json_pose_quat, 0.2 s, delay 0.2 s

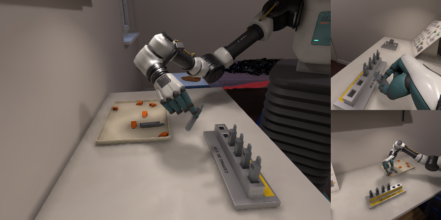R 560 -273 118, -19 57 -80, 76 60 25, 4, tips 16 32 124, 16 59 125, 7 45 63, -10 43 56, -22 42 51. Base. Camera 993 -53 366, -72 -53 -44, -58 82 -4
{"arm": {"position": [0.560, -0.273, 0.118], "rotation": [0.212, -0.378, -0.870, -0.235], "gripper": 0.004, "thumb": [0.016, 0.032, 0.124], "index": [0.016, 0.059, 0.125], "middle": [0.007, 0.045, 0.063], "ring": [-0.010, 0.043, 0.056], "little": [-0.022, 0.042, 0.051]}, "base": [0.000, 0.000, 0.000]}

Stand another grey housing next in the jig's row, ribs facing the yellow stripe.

{"arm": {"position": [0.526, -0.202, 0.116], "rotation": [0.453, -0.365, -0.772, -0.257], "gripper": 0.000, "thumb": [0.017, 0.049, 0.119], "index": [0.019, 0.042, 0.120], "ring": [-0.011, 0.044, 0.056]}}
